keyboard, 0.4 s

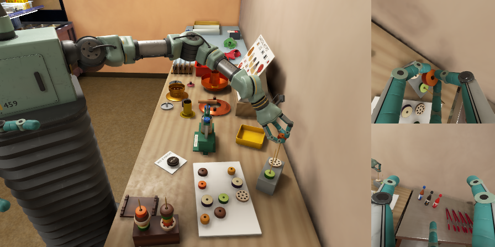R -303 258 276, 98 7 -18, -19 14 -97, 142, tips 0 -82 147, 71 41 147, -71 41 147. L 361 560 706, 60 76 -26, 67 -65 -37, 20, tips 0 12 141, 22 -1 143, -20 -1 143. Base. Camera 764, -1 57 82, 100 2 0

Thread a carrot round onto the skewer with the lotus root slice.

L> a1 f6 k1 l2 x15
